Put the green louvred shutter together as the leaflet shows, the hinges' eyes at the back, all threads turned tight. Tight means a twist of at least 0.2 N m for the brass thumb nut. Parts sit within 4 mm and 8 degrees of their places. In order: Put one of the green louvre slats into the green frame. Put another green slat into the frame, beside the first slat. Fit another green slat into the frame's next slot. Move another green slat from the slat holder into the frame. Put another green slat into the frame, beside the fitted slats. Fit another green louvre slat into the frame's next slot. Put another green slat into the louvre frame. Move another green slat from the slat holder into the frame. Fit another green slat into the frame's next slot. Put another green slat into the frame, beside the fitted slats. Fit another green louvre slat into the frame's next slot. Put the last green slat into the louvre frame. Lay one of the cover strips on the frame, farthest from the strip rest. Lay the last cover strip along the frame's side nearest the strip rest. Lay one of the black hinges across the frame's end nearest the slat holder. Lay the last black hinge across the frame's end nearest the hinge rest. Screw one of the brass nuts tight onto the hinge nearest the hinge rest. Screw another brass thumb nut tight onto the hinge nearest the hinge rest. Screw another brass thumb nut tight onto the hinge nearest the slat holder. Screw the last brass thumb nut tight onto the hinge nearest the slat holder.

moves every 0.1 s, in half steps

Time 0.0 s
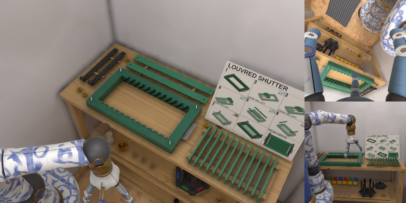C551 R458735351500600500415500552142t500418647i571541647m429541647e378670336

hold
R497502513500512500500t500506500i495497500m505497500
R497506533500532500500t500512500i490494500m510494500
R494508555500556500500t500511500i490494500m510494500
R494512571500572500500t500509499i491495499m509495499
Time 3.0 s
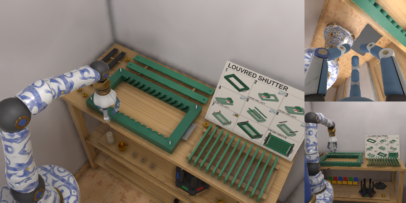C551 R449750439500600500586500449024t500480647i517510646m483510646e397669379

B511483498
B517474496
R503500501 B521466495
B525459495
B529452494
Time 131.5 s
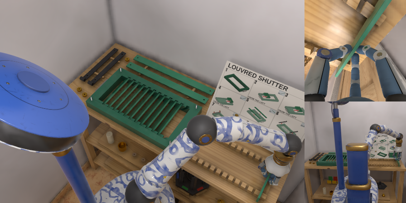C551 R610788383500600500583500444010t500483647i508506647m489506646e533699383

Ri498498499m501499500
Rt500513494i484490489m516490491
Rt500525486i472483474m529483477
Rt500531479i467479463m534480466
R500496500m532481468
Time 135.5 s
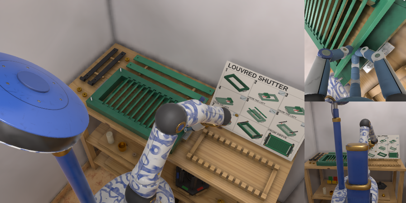C551 R528783450448574544563567460002t500487645i503504645m494504644e508687385

R491512509496496502500
R492514511495494503500
R494512510496494505500
R496508505
hold
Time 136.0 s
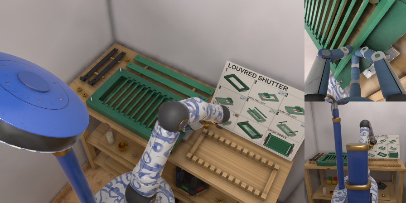C551 R526787452445574539562568461002t500487645i503504645m494504644e510689389

hold
hold
Rt500523486i474483475m526485478
R500500500t500508496i490494493m510494494
Rt500499500i501500500m499500500
Rt500499500i501500500m499500500
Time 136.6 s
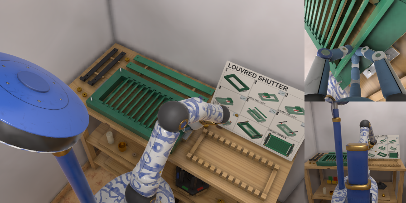C551 R526787452445574539562568461004t500485646i504505645m493505645e510689389

Rt500499500i501501500m499501500
Rt500499499i501501499m499501499
Rt500496499i506503500m495503500
Rt500494500i512506501m494503501
Rt500495501i514506501m493504502
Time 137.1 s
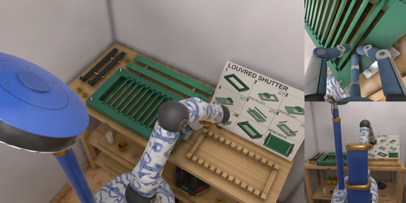C551 R526786452445574539562568461017t500478646i511507645m488507644e510689389

Rt500499501i513506501m493504502
R502498499t500502501i511505502m493505503
R514484493499498498500i508505503m494505503
R524466485500492496500m495505502
R521456489502470486500i498500501m499502501
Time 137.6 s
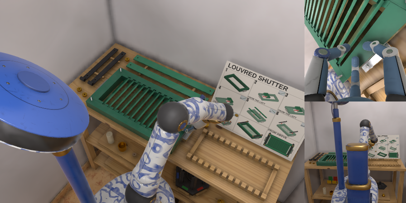C551 R529782450445575537566566464031t500480647i524513647m480512647e510688388

R513458498504446473500i494498500m501499500
R500468509506432463500i494497499m502498499
R493474513507428461500m502498499
R488478515507428461500
R486482516506430463500
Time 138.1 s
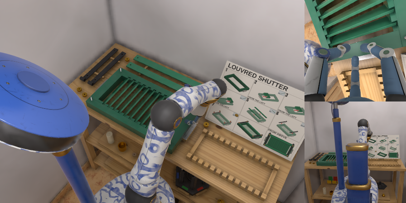C551 R529775452459591511590539517025t500480647i518510646m482510647e505687389

R484484517506430463500
R484484517507428461500
R483484515507428461500
R482484514508432462500
R486486512506440468500
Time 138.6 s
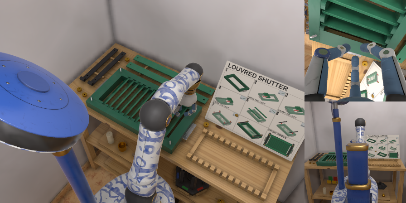C551 R525771455490599500569507572025t500480647i518510646m482510647e497684387

R488488508504452473500
R492494506503474483500
R496498502
R500500500500500500500
hold
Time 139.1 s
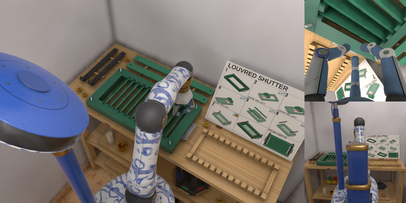C551 R525770456500600500557500582025t500480647i518510646m482510647e493683385

R500500500500500500500
hold
B501504500
B502511501
B504520501
B505528502
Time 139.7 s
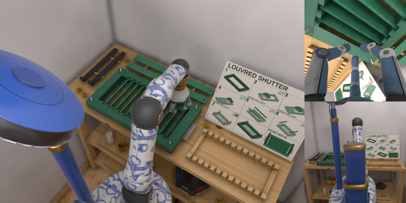C551 R521770459500600500556500583025t500480647i518510646m482510647e490683388

B506536502
B507543502
B508548503
B509553503
B510557503
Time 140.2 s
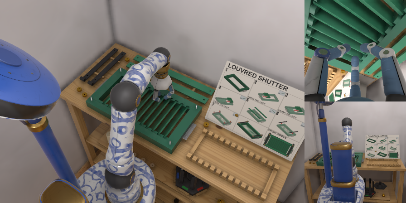C551 R502770479500600500556500583025t500480647i518510646m482510647e473683405

B510559504
B510559504
B510559503
B510558503
B509555503
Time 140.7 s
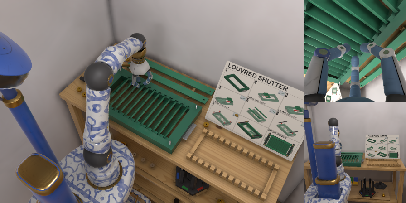C551 R477770502500600500555500584025t500480647i518510646m482510647e451683427

B508550503
B507544503
B507538503
B506531502
B504523501
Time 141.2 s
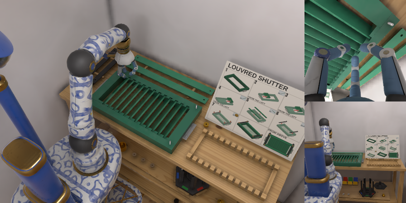C551 R462770516500600500554500584025t500480647i518510646m482510647e434683443

B502515501
hold
hold
hold
hold
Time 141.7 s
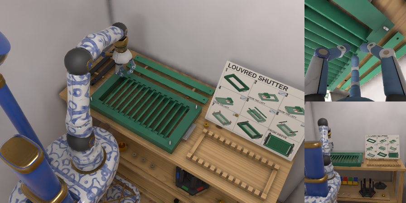C551 R459770518500600500554500584025t500480647i518510646m482510647e431683446

hold
hold
R525502505t500497500i502501500m498502500
R553504511500502500500t500492500i507504500m493504500
R581508517t500487500i512507500m488507500
